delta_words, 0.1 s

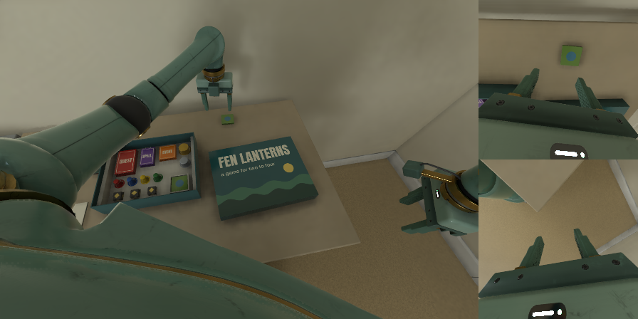R 390 433 121, 1 100 1, 36 -1 93, 60. L -76 471 520, 1 100 -3, 100 -1 -3, 72. Base. Camera 564, 0 85 53, 100 0 0

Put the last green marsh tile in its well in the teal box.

R left 1 tipaway 0 L right 6 down 1 away 8 tipaway 1 cw 1 B500500500
